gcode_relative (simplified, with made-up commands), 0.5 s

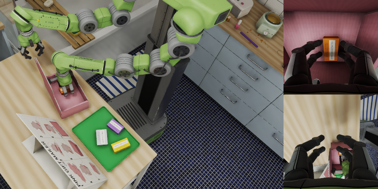R 568 -310 1018, -1 0 -100, -100 8 1, 31, tips 19 -23 146, 18 23 146, -18 24 147, -18 -24 146. L 495 -127 864, 0 0 -100, -9 -100 0, 48, tips 18 32 146, 18 -32 146, -18 -32 146, -18 32 146. Base. Camera 778 657 2157, -41 -35 -84, -80 58 15

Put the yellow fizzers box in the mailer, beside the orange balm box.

T1 G91 G1 X-0.1 Y-0.3 Z0.0 A0.0 B0.0 C0.0 S30.6
T2 G91 G1 X-11.7 Y40.0 Z74.1 A0.1 B-0.1 C15.7 S79.2
T2 M100 (thumb) 0.0 12.9 0.0
T2 M100 (index) 0.0 -12.7 0.0
T2 M100 (middle) 0.0 -12.7 0.0
T2 M100 (ring) 0.0 12.7 0.0
